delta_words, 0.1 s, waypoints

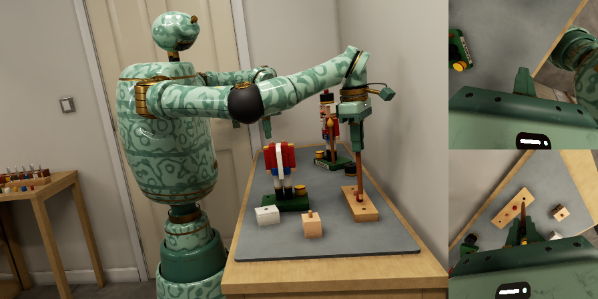R 314 246 859, 0 100 0, -63 0 -78, 12. L 126 265 1255, 0 100 0, -100 0 -8, 0. Base. Camera 1255, -4 23 97, 99 15 0

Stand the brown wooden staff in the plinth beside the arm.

R left 23 up 43 away 57 tipaway 0 close 12 L right 0
